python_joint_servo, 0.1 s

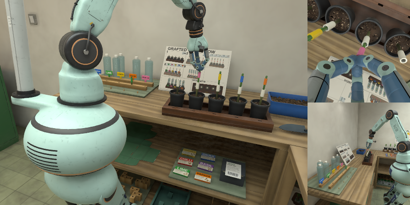R joints 37 21 106 5 35 -124, 419 -324 237, 19 -16 -97, 13 98 -13, 0, tips 0 -9 147, 5 0 147, -7 0 147. Torso joints 306. Base. Camera -594 -481 474, 86 33 -39, 36 -93 2
arm.servo_j([0.653, 0.362, 1.843, 0.082, 0.613, -2.156])
arm.gripper.move(0.000)
arm.move_thumb(0.000, -0.009, 0.147)
arm.move_index(0.005, 0.000, 0.147)
arm.move_middle(-0.007, 0.000, 0.147)
torso.move(0.306)
base.move(0.000, 0.000, 0.000)

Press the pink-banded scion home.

arm.servo_j([0.654, 0.377, 1.836, 0.082, 0.617, -2.156])
arm.move_thumb(0.000, 0.000, 0.144)
arm.move_index(-0.004, -0.003, 0.142)
arm.move_middle(0.004, -0.003, 0.142)
